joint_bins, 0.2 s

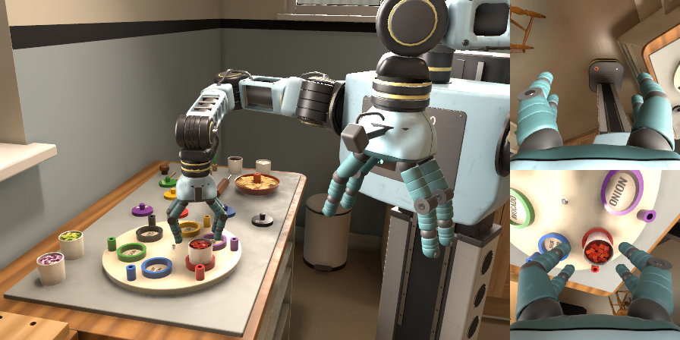R joints 105 93 -114 133 -97 83 73, 336 -335 111, 1 1 -100, -85 53 0, 64, tips 19 -40 131, 19 40 131, -19 41 131, -19 -40 131. L joints 142 37 -118 105 -50 88 -33, 411 140 335, 0 0 -100, 0 -100 0, 112, tips 19 66 131, 19 -66 131, -19 -66 131, -19 66 131. Torso joints 668. Base. Camera 857 385 561, -65 -68 -33, -73 69 2

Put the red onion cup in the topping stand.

128 120 134 96 139 122 122 147 128 128 128 128 128 128 128 128 128 128 128 128 128 128 128 128 128 128 128 255 128 128 128 128 128 128 128 128 128 128 128 128 128 128 128 128
